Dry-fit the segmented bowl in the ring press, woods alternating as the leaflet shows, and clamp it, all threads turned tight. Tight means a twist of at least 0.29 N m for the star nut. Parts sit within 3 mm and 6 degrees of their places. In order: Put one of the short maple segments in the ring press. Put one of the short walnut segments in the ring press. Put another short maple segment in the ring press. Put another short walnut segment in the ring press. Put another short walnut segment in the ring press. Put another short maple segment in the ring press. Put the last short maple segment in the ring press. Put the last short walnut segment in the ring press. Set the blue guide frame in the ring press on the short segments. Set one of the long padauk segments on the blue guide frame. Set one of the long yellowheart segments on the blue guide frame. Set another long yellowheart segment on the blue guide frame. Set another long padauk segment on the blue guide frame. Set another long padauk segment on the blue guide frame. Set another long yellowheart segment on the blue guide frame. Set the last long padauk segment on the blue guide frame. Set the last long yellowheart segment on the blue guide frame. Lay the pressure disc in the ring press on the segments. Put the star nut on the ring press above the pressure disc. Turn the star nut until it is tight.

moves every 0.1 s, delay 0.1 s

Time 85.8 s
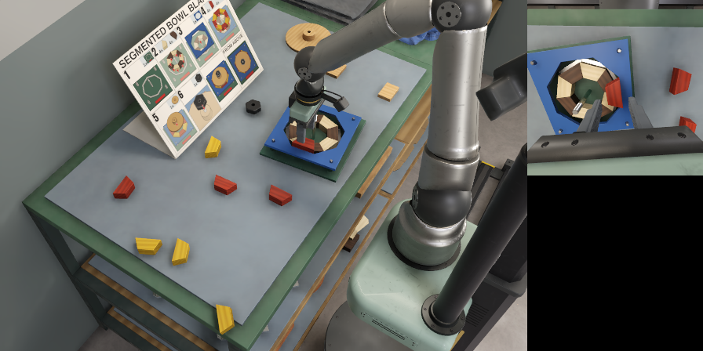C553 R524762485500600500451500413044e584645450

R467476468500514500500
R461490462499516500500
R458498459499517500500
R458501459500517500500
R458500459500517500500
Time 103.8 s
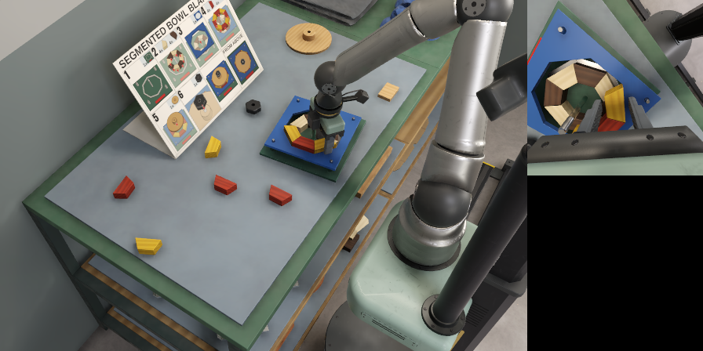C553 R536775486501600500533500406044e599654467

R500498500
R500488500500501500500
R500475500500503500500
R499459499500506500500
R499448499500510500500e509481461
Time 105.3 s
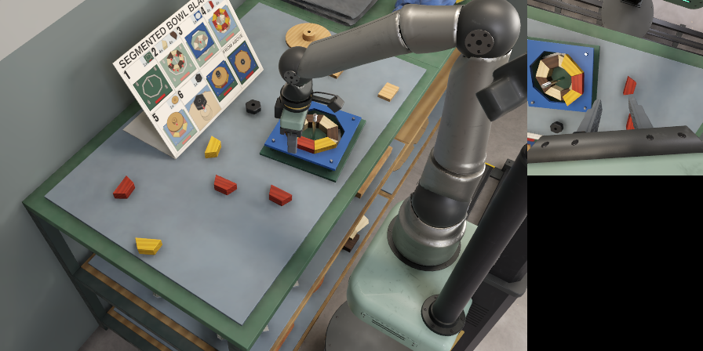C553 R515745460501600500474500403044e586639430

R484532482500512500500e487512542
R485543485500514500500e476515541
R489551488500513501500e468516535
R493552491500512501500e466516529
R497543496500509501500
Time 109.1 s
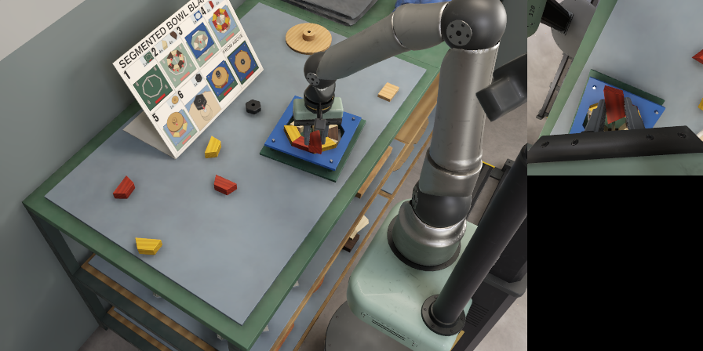C553 R531760477500600499400500502029e583640436

R537509540500531499500e511505520
R527515529500521499500e508506522
R515517516501511499500
R506512506501505499500
R502504501
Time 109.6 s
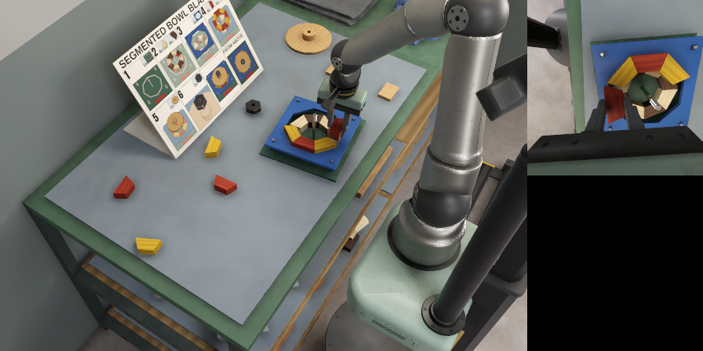C553 R545767493500600499410501543029e587643445

hold
hold
R499502500
R499504500
R499508500
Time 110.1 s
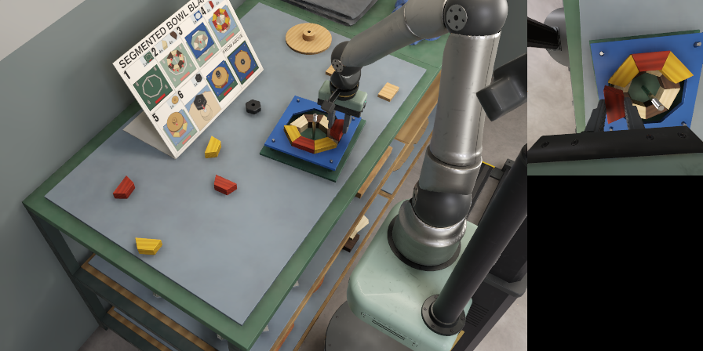C553 R545768493500600499410501543029e587643446

R499511500
R499509501
R499507501
R499505501
R499504500
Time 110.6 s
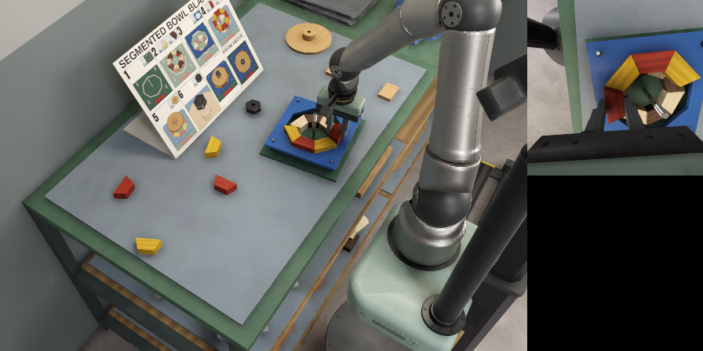C553 R545772493500600499410501543029e586645451

R499505499
R500506499
R501506500
R501504500
R501502499
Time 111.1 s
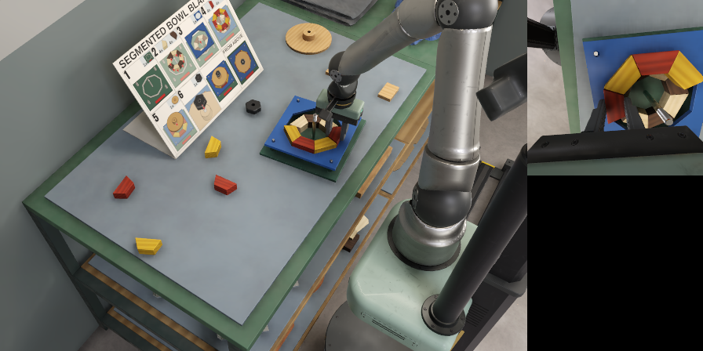C553 R545775493500600499410500543029e586646453

hold
hold
R501500499500500500515
hold
hold
hold
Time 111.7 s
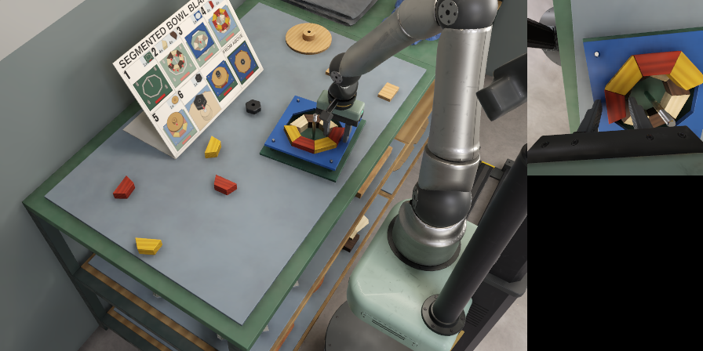C553 R545775493500600499410500543044e586646453

R500498501
R500487500
R499474500
R499458500
R499447500
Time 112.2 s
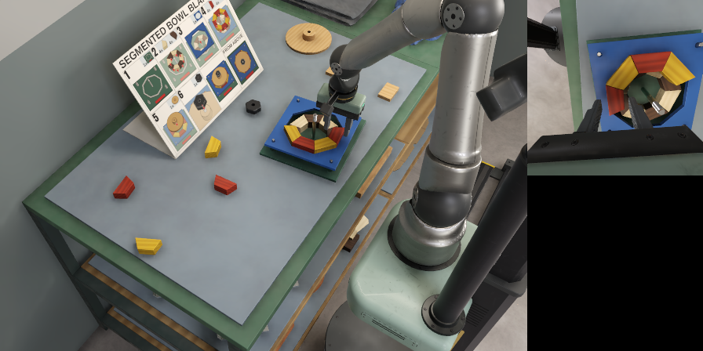C553 R545767493500600500410500543044e586644448

R496442499
R490445497
R471464493
R453485488
R443497487499499500500e496505526
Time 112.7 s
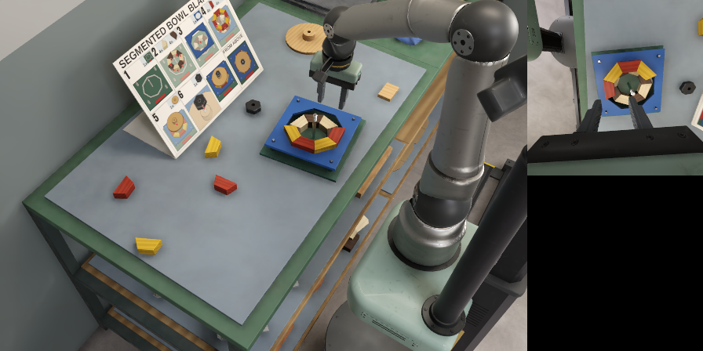C553 R536742490500600500410500543044e584639428

R441500485e494507533
R442500485e488509533
R441500485500500501500e482511532
R442500485e477514530
R441500485e471516528
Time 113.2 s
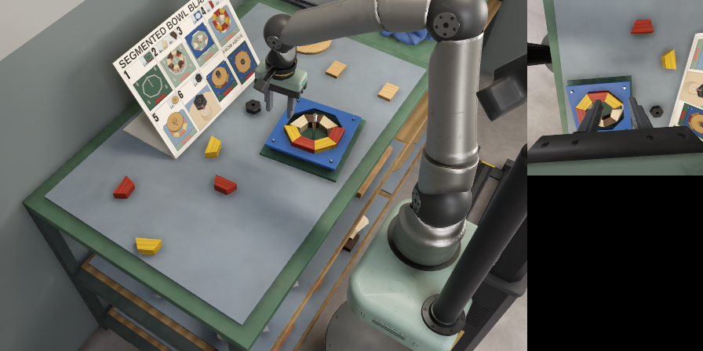C553 R504742482500600499410500543044e578643444

R441501485e467517525
R442501485e463519521
R441500485500499501500e461521517
R441500485e459523513
R442500485e456525509
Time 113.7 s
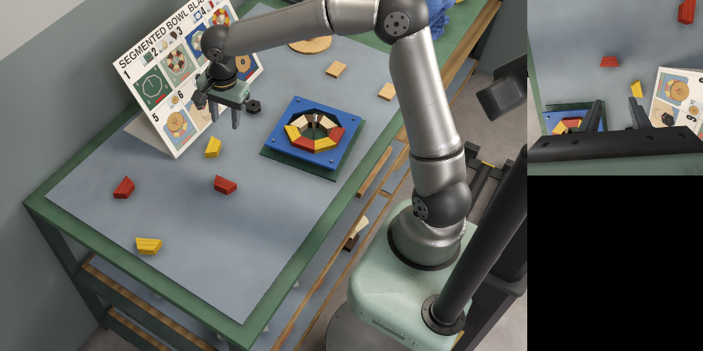C553 R472742473499600499409500542044e559654457

R442500485e455527504
R442500485e453530500
R442501485501500501500e452534495
R442501486
R442502485500499502500
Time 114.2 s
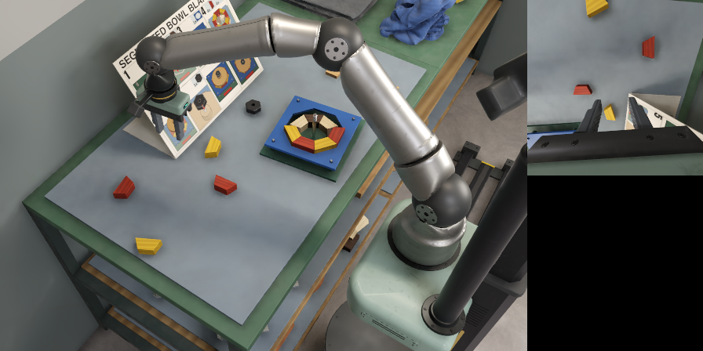C553 R440742465499600499409500542044e533670458

R447509487
R454516489
R462529491
R469544492501500501500
R478553496
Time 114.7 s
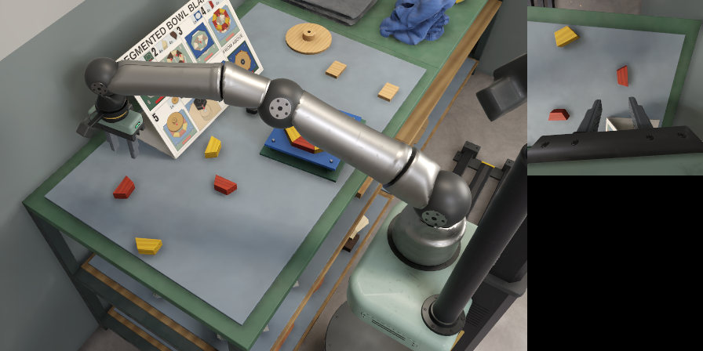C553 R413754458498600499409498541044e504702444

R486556497
R493549499
R497537500
R499521501
R500508501
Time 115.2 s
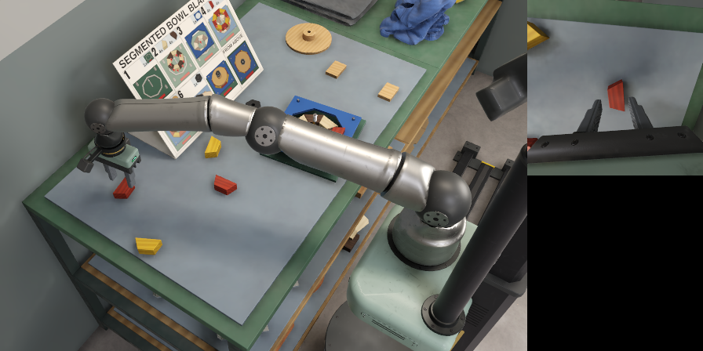C553 R409777457498600500409498541044e500713443

R500501500
hold
hold
R500503500
R500509500
R500512501
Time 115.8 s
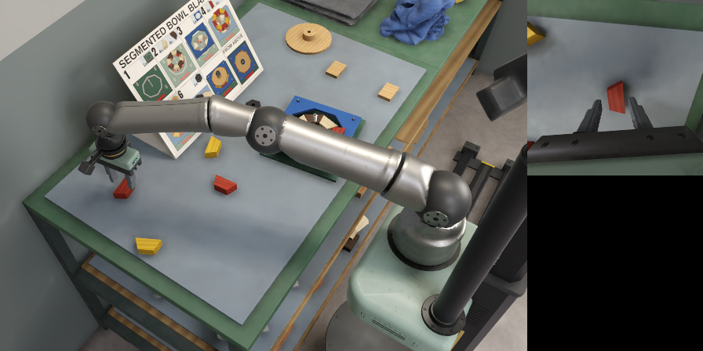C553 R409779457497600500409498541044e500714444

R500512501
R500510500500499500500
R500507499
R500504500
hold
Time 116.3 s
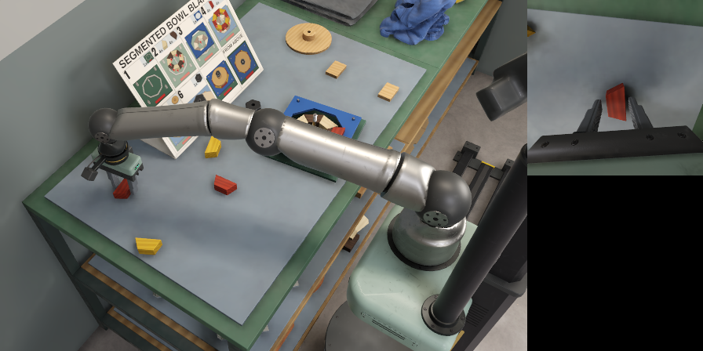C553 R409784457497600500409498541044e500716444

hold
hold
R500500499500500500474
hold
R500500500
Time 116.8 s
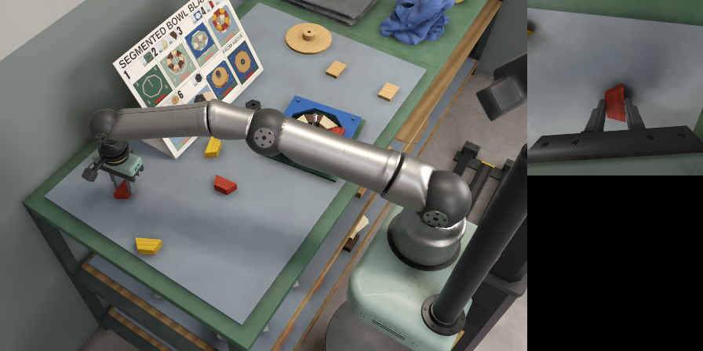C553 R409784457497600500409498541029e500716444

hold
R501497500
R501485500
R504472502
R514461507e515466516
R528457513
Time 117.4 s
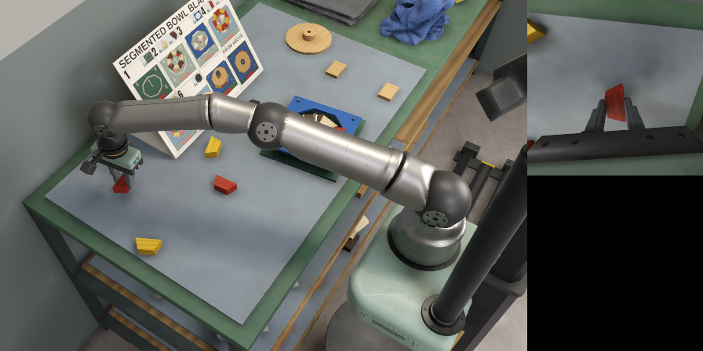C553 R412773458497600500409497541029e503707447

R541463519
R550474522499501499500
R554484525
R556491526e548460524
R557496525e548465521
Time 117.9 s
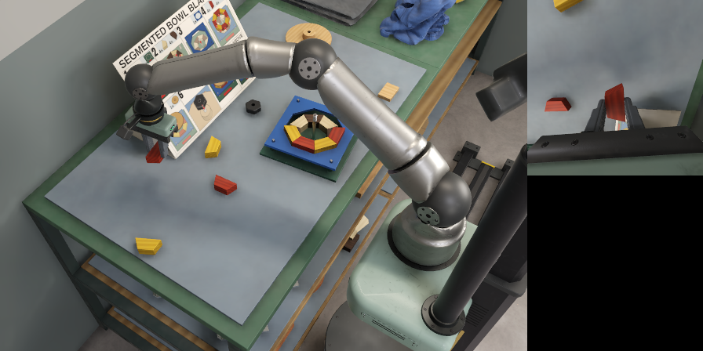C553 R435761469497600500409498541029e522683459

R557498525e546469515
R556499525e544473511
R556500526500501500500e543476508
R557500526e543479505
R557500525
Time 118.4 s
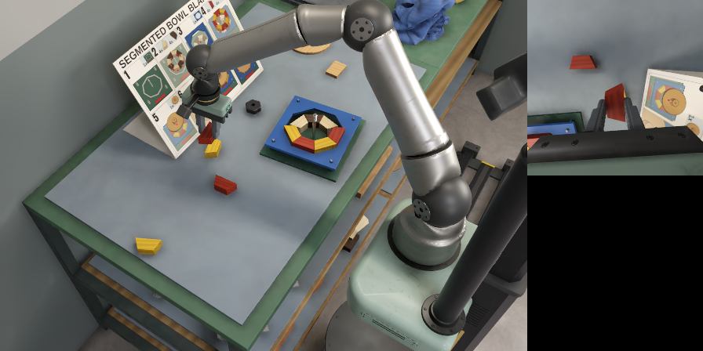C553 R466760483497600500409497542029e547666468

R556500526
R556501526
R556502526e536487499
R556503525500501499500e535490499
R555506525
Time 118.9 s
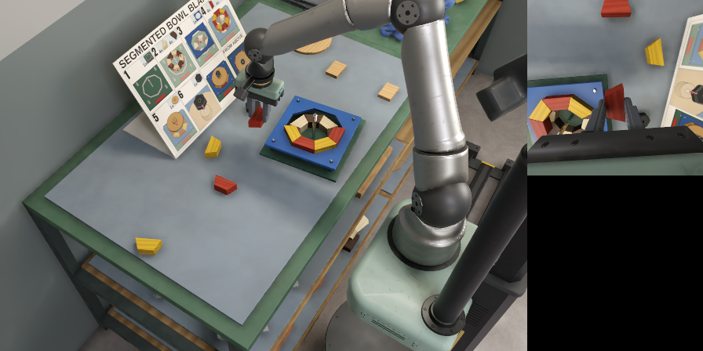C553 R500761499497600500410498543029e573656467

R550509522
R536514516
R520516509
R508511504
hold
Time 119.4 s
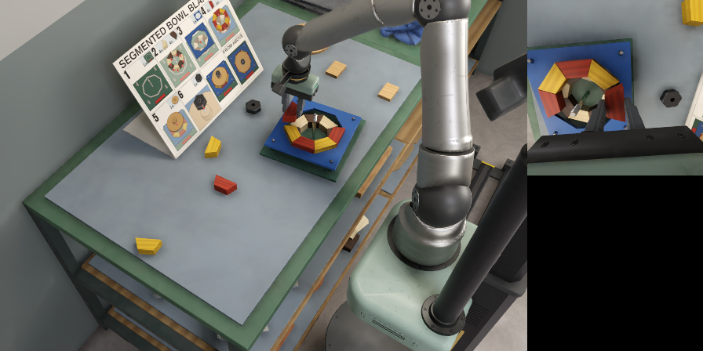C553 R517767507498600499410498543029e580655468

hold
hold
R500502500500500501500
R500505501
R500509501
R500511500
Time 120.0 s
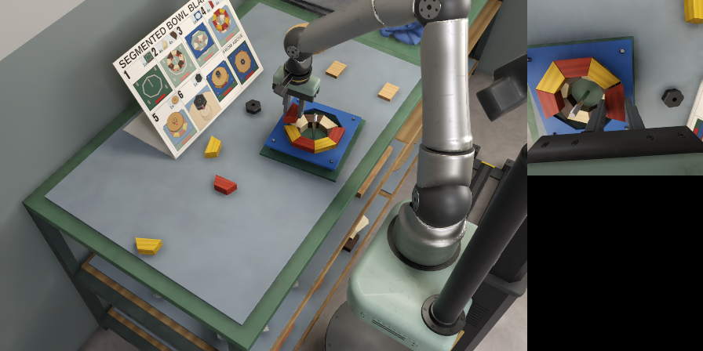C553 R517768507497600500410497543029e580656469

R501510499
R501507499
R501504499e502502503
R501503500
R501505500
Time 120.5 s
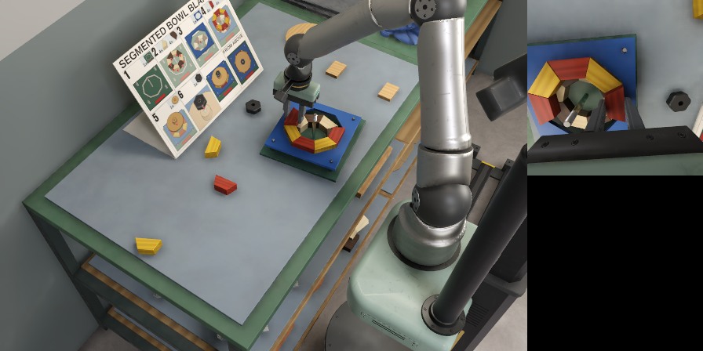C553 R517773507497600500410497543029e580657471

R500507500
R499506500
R499504500
hold
hold
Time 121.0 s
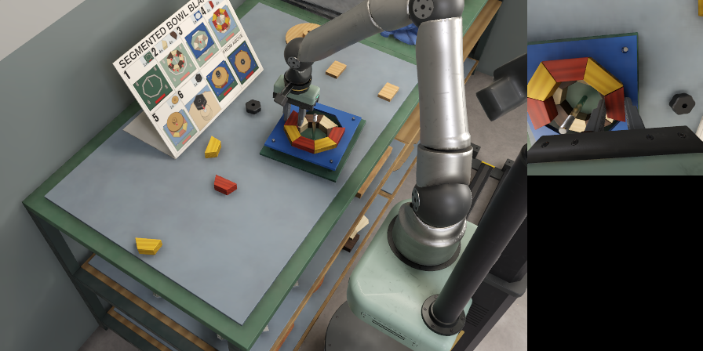C553 R517776507497600500410497543029e579658472

R500501500500500500515
hold
hold
hold
R499493499
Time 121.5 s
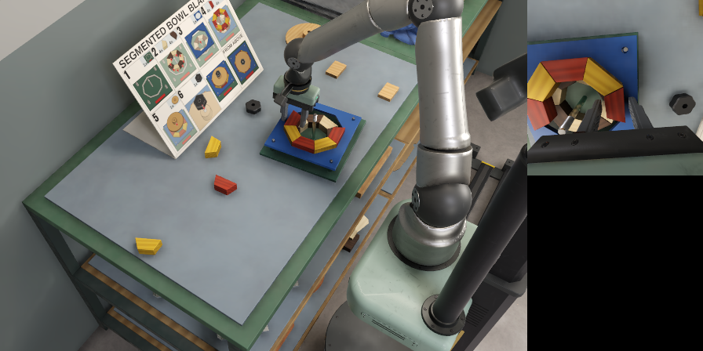C553 R517776507497600500410497543044e579659472

R498480499
R486475496500498500500
R465480490500496500500
R447489485500495499500e473508505
R441496483500494499500e466515510
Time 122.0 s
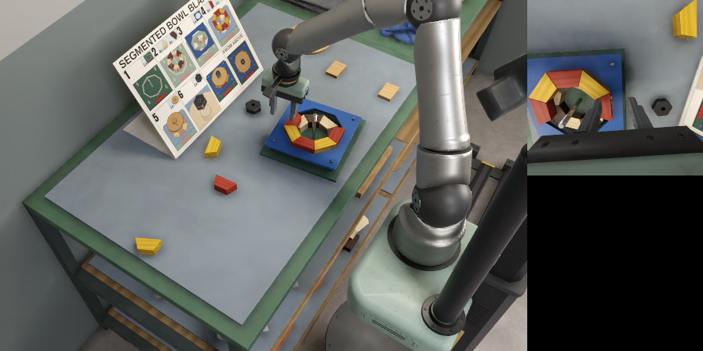C553 R507767503497600500408497539044e577656469

R440501483500494499500e461519511
R440505483500494499500e458522509
R441510483500494499500e456525508
R444516484501494499500e456528506
R455521487501495500500
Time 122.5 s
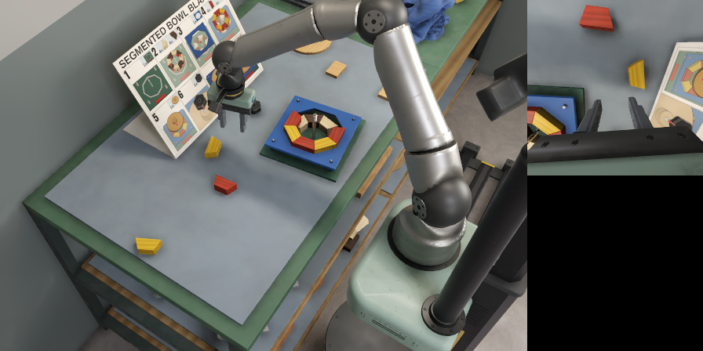C553 R474769494500600499404500529044e555667474

R473524492500497500500
R488518497
R496508499
hold
R501500500
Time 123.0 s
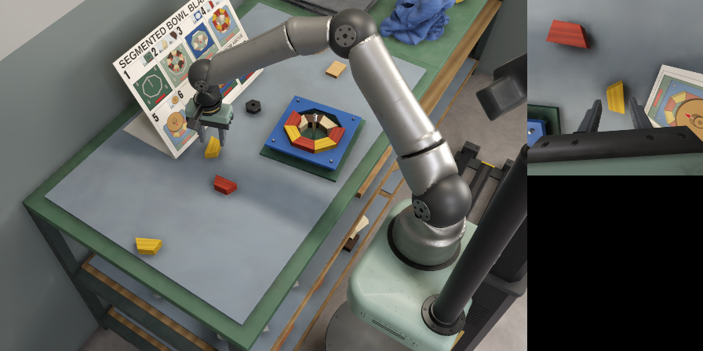C553 R464778490500600500403500525044e542677475

hold
R500503500
R501508501500499500500
R501512501
R500512500
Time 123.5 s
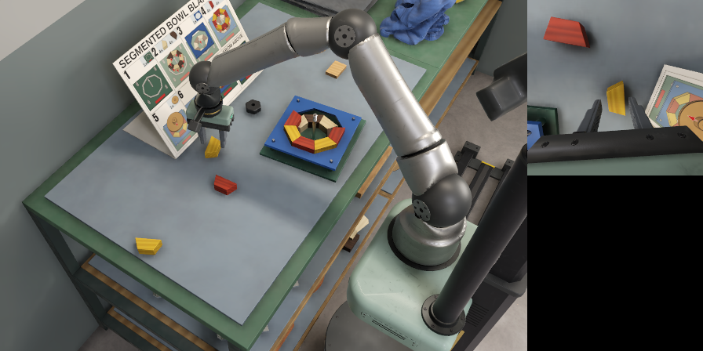C553 R464780491500600500403500524044e542678476

R500510500
R500507500
R500504500
hold
hold
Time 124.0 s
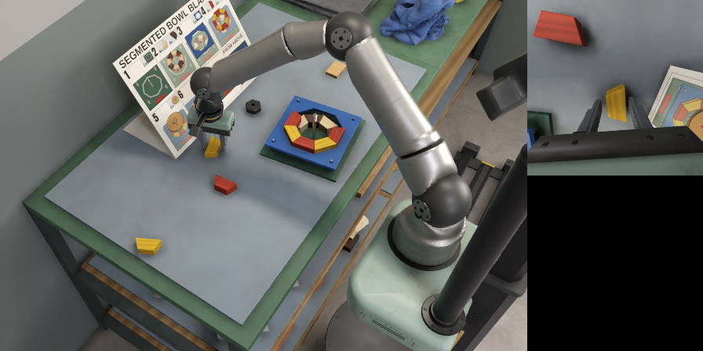C553 R464784491500600500403500524044e541680476

hold
R500500500500500500474
hold
hold
hold
R500494500500501500500
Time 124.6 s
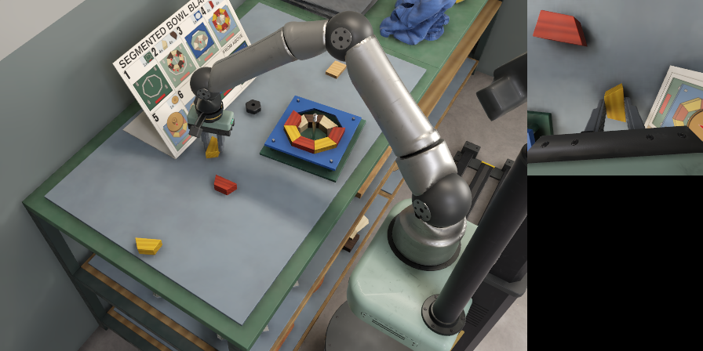C553 R464784491500600500403500524029e541680476

R501483500500502500500
R506471502500506500500e512485495
R513460505500511500500e520477492
R525459510500516500500e526472490
R537466514500519500500e532471489
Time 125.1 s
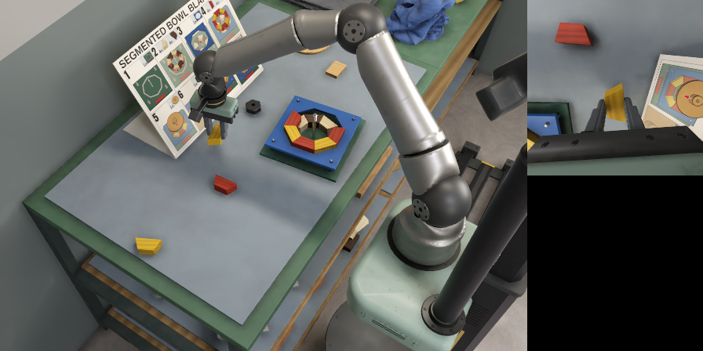C553 R468770492500600500407500536029e546673474

R546476517499522500500e534473490
R550485518499523500500e533476490
R551492519500523499500e531480490
R552497520500524499500
R552500520499523500500
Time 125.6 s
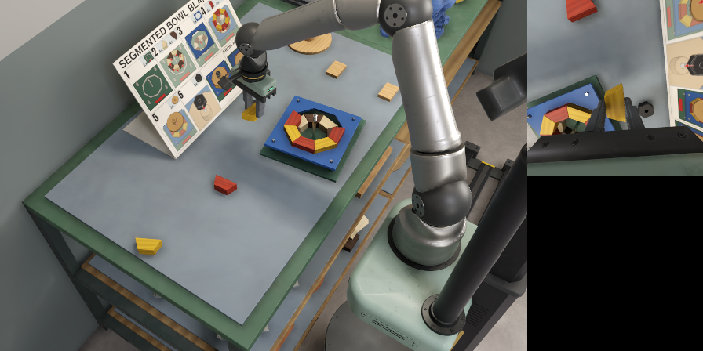C553 R494760502500600500430500571029e564659468

R552502520499522500500
R551505519500520500500
R549508519500518500500
R540512515500514499500e515499501
R525516509500508499500
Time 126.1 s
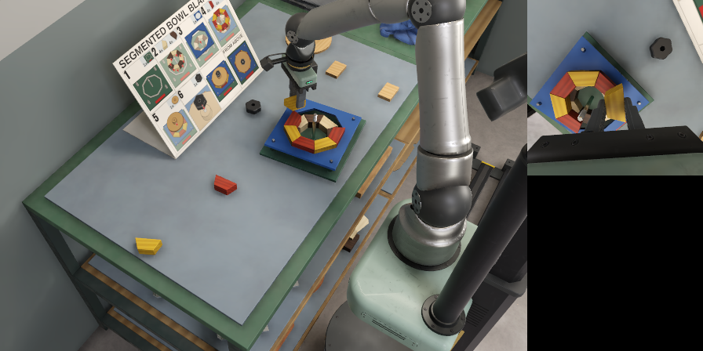C553 R523764514499600499464500593029e578653464

R512514504
R504506502500501500500
hold
hold
hold
R499502500
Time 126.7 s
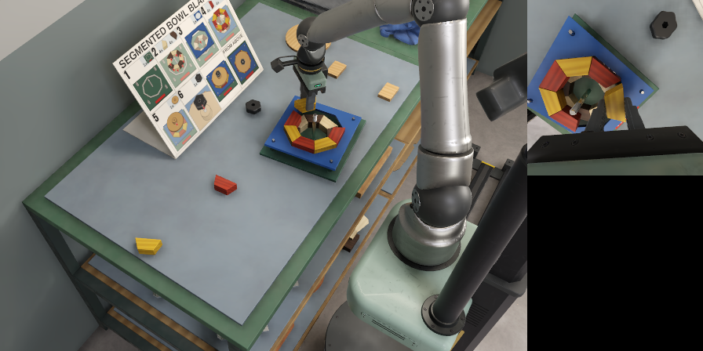C553 R526767515500600499467501594029e579654466

R499505500501501500500
R500509501
R500511500
R500510499
R500506498
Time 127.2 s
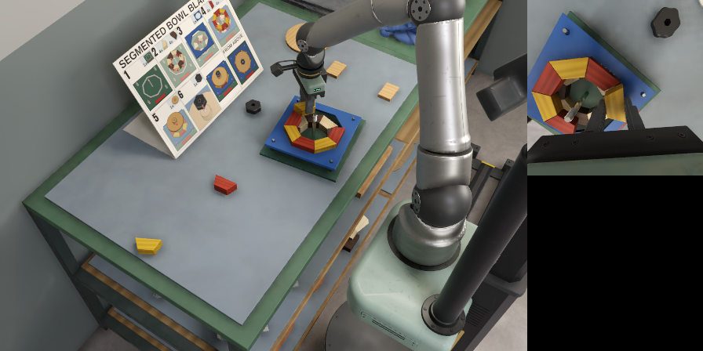C553 R526771515500600500468500595029e578655467

R501504498
R500504499
R500505500
R500507500
R499506500
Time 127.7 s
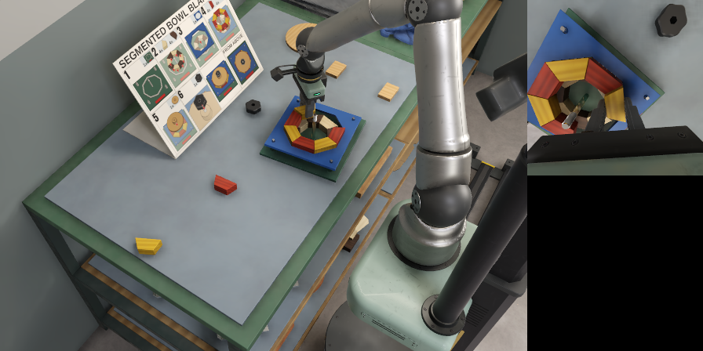C553 R526775514500600500468500595029e577656468

R499504500
hold
hold
R500501500500500500515
hold
hold
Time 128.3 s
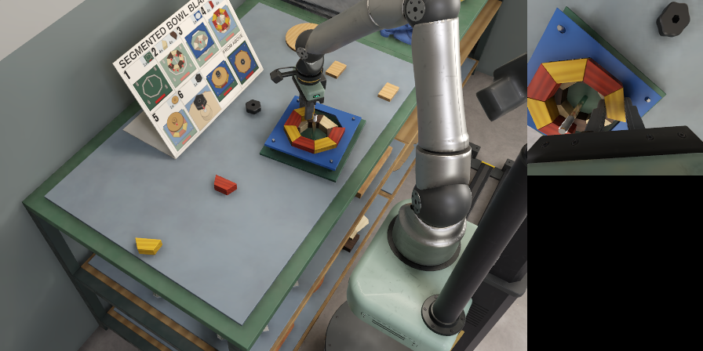C553 R526776514500600500468500595031e576656469

hold
R500497500
R500487500500498500500
R498475498500494500500
R492463492500483500500e510488484
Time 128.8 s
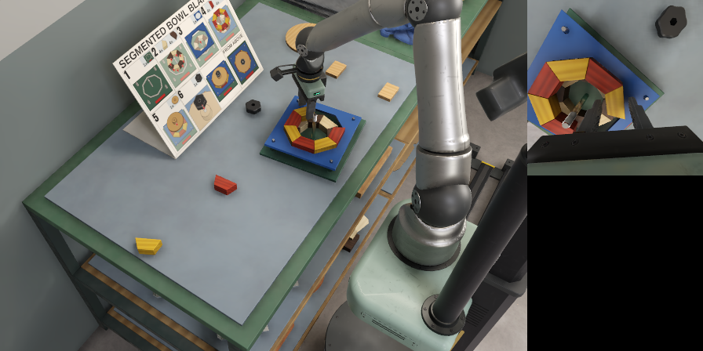C553 R526770514500600500464500593044e577654466

R484459484500472500500
R474472474500466500500
R466490467499464499500
R465499466499464499500e491502502
R467500466500463500500e492504504
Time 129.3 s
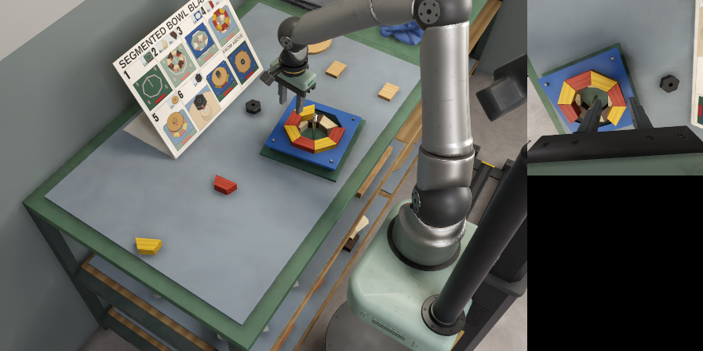C553 R513758502500600500420500560044e578651460

R468500467500463500500e491504505
R468501469500464500500e489506507
R469501469500464500500
R469502469499464500500
R468503468499464500500
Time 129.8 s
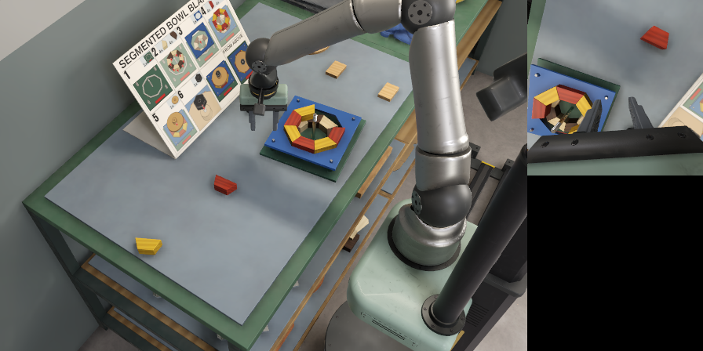C553 R496758484501600500400501494044e572653463

R468506468500463501500e481513513
R467510467500463501500e478517514
R467515467500464500500e472521514
R469525468500465500500
R473533473500468500500
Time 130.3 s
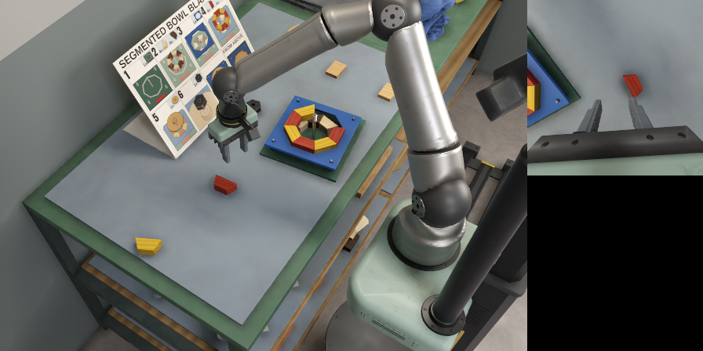C553 R478764465500600500427500431044e560662470

R483534483500477500500
R492527492500486501500
R498514498500494501500
R500505500
hold
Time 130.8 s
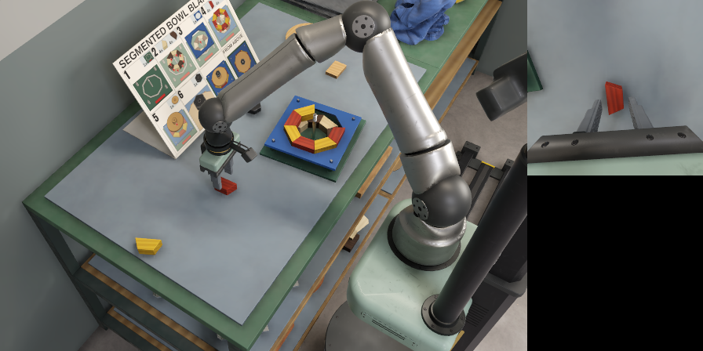C553 R472778459500600500452500412044e548672474

hold
R500505500
R501511500
R501513500e497508506
R501512500e497508505
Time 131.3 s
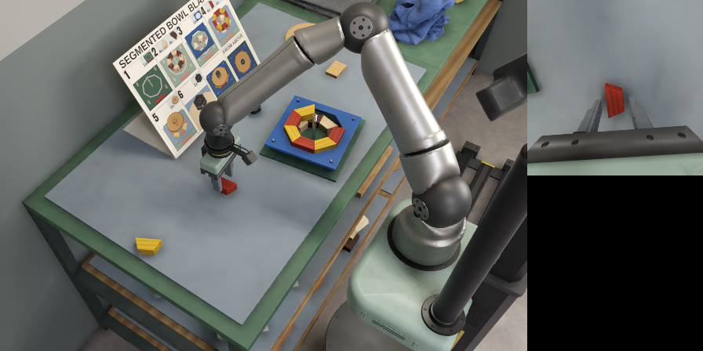C553 R472781459500600500452500412044e547673475

R500509500
R500505500
hold
R500501500
hold
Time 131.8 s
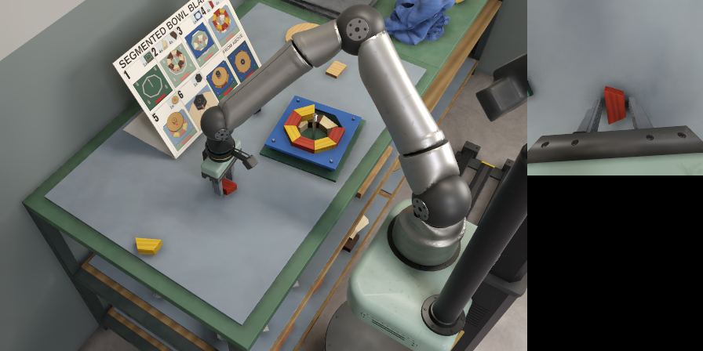C553 R472784459500600500452500412044e546675476

hold
R500500500500500500474
hold
hold
hold
R500498500
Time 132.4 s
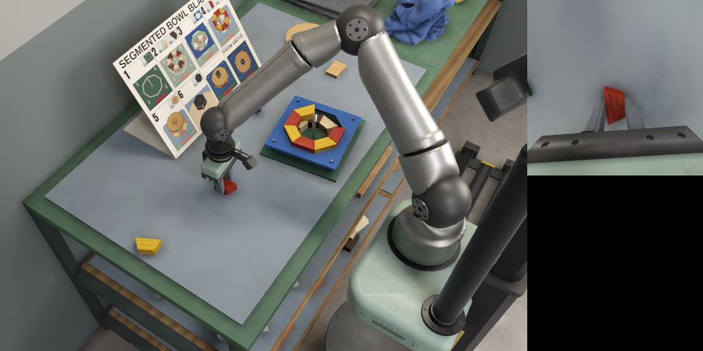C553 R472784459500600500452500412029e546675476

R500487500
R501474501
R505459505
R510450509500499500500e528477494
R520450515e535477496
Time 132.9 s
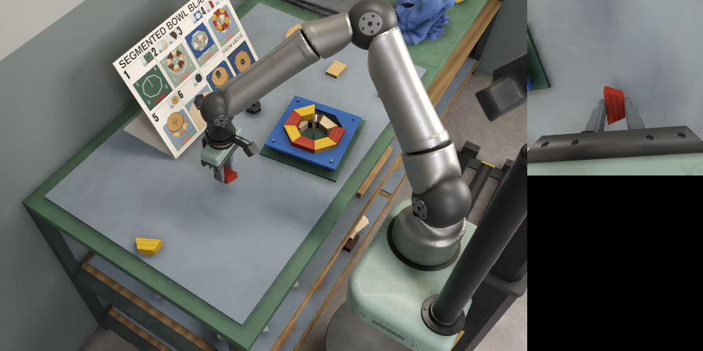C553 R474767461499600500453500412029e554667473

R528455522e540478494
R536465528499499499500e543481494
R541474533e544485495
R544484537500499499500e543488496
R546491537e541492497
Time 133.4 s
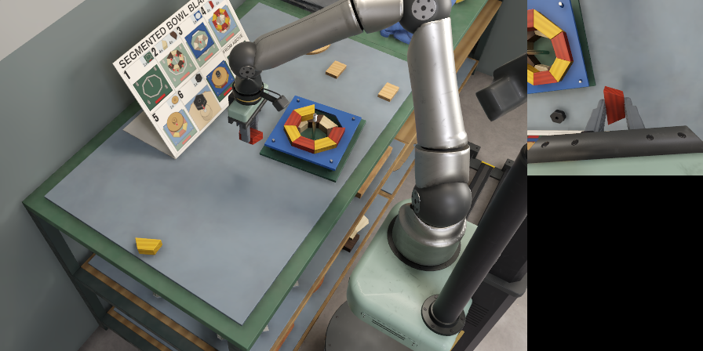C553 R491750475500600500454500411029e573658471

R546496537500499500500e539495497
R547499537500499500500e537498498
R547502538500499499500e535500499
R546505538500499499500e532503500
R546510537e531506502
